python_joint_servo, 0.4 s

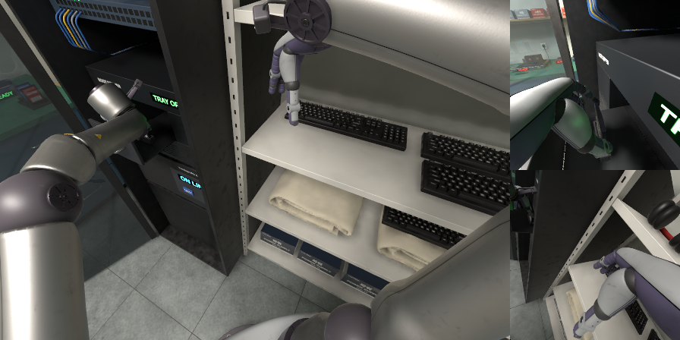R joints -38 -5 96 -44 76 50, 395 -243 299, 0 0 -100, 97 -23 0, 106, tips 16 -12 136, 28 115 137, 6 116 138, -18 116 134. L joints -18 54 60 -71 39 110, 801 105 95, 43 -31 -85, -71 -69 -11, 48, tips 16 -3 137, 27 -99 139, 6 -37 98, -11 -30 88. Camera 44 -31 516, 64 -27 -72, -38 -92 0
right.servo_j([-0.658, -0.080, 1.680, -0.770, 1.330, 0.878])
right.gripper.move(0.106)
right.move_thumb(0.016, -0.012, 0.136)
right.move_index(0.028, 0.115, 0.137)
right.move_middle(0.006, 0.116, 0.138)
right.move_ring(-0.018, 0.116, 0.134)
left.servo_j([-0.320, 0.946, 1.056, -1.233, 0.678, 1.922])
left.gripper.move(0.048)
left.move_thumb(0.016, -0.003, 0.137)
left.move_index(0.027, -0.099, 0.139)
left.move_middle(0.006, -0.037, 0.098)
left.move_ring(-0.011, -0.030, 0.088)

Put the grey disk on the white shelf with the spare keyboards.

left.gripper.move(0.024)
left.move_thumb(0.016, -0.011, 0.137)
left.move_index(0.026, -0.090, 0.138)
left.move_middle(0.005, -0.037, 0.098)
left.move_ring(-0.011, -0.030, 0.087)
